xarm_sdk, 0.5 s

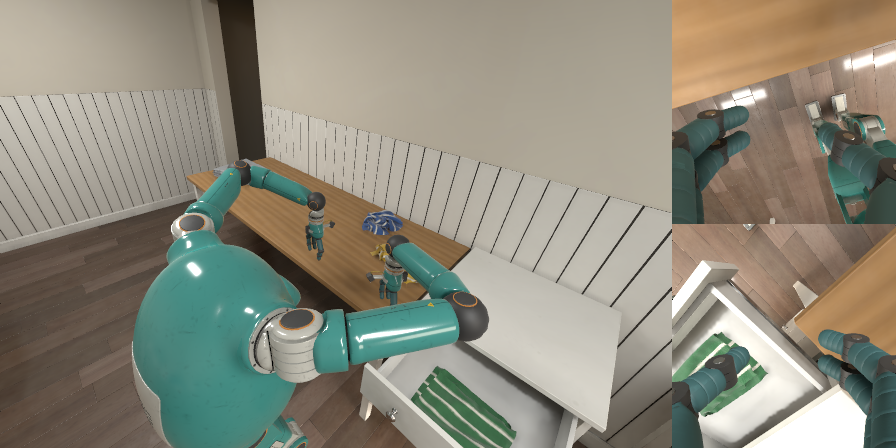R 442 -181 952, 0 -1 -100, 66 75 -1, 56, tips 0 -37 145, 12 36 147, -12 36 147. L 450 194 952, 0 0 -100, -35 -94 0, 56, tips 0 37 145, 12 -36 147, -12 -36 147. Base. Camera -179 -501 1666, 62 58 -52, 70 -71 5
right.set_servo_cartesian([441.7, -180.6, 951.6, -179.6, 0.7, 139.0])
right.set_gripper_position(375)
right.move_thumb(0.0, -36.9, 145.1)
right.move_index(11.5, 35.6, 147.0)
right.move_middle(-11.5, 36.0, 147.1)
left.set_servo_cartesian([449.7, 194.2, 952.3, 179.9, 0.1, -20.3])
left.set_gripper_position(377)
left.move_thumb(0.0, 37.1, 145.2)
left.move_index(11.5, -36.0, 146.7)
left.move_middle(-11.5, -35.8, 147.0)
base.move(0.0, 0.0, 0.0)

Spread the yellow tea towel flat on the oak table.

right.set_servo_cartesian([441.7, -180.9, 951.5, -179.6, 0.6, 139.0])
right.move_thumb(0.0, -37.2, 145.6)
right.move_index(11.5, 35.5, 147.1)
right.move_middle(-11.5, 36.5, 146.6)
left.set_servo_cartesian([449.7, 193.8, 952.4, 180.0, 0.1, -20.3])
left.set_gripper_position(379)
left.move_index(11.5, -36.3, 146.6)
left.move_middle(-11.5, -36.2, 147.0)
base.move(8.3, 10.5, 0.0)
